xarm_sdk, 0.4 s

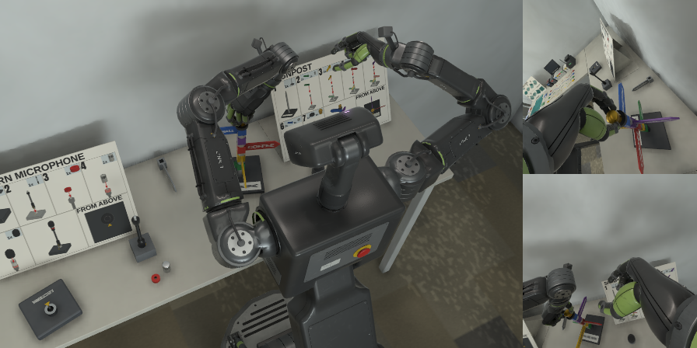R 382 -223 498, 33 70 -64, 90 -43 0, 26, tips 15 18 124, 15 76 126, 6 43 74, -10 40 66, -21 39 60. L 448 9 301, -1 0 -100, 6 -100 0, 21, tips 16 -27 124, 24 -64 126, 6 -63 125, -10 -41 64, -21 -39 58. Base. Camera -491 480 1590, 48 -28 -83, -44 -90 5
right.set_servo_cartesian([381.9, -222.9, 498.2, -179.8, -50.4, 64.6])
right.set_gripper_position(232)
right.move_thumb(15.1, 18.0, 124.3)
right.move_index(15.0, 75.5, 125.7)
right.move_middle(5.9, 43.1, 74.1)
right.move_ring(-9.7, 40.0, 65.8)
right.move_little(-21.4, 39.3, 59.6)
left.set_servo_cartesian([448.1, 9.0, 301.1, -179.8, 0.4, 3.3])
left.set_gripper_position(189)
left.move_thumb(15.6, -27.3, 124.3)
left.move_index(23.9, -63.8, 125.6)
left.move_middle(6.4, -63.4, 125.4)
left.move_ring(-10.1, -40.6, 64.2)
left.move_little(-21.0, -39.1, 57.9)
base.move(0.0, 0.0, 0.0)

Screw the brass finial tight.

right.set_servo_cartesian([381.1, -222.3, 498.4, -179.9, -50.3, 64.7])
right.set_gripper_position(231)
right.move_thumb(15.2, 17.7, 124.3)
right.move_index(14.9, 75.9, 125.7)
right.move_middle(5.8, 43.3, 74.1)
right.move_ring(-9.7, 39.9, 65.8)
right.move_little(-21.2, 39.4, 59.7)
left.set_servo_cartesian([448.0, 9.9, 301.0, -180.0, 0.4, -39.5])
left.set_gripper_position(56)
left.move_thumb(16.1, -38.9, 121.7)
left.move_index(22.8, -57.3, 123.8)
left.move_middle(6.4, -58.1, 123.6)
left.move_ring(-10.0, -40.5, 59.9)
left.move_little(-20.3, -39.1, 54.0)
base.move(0.0, 0.1, 0.0)
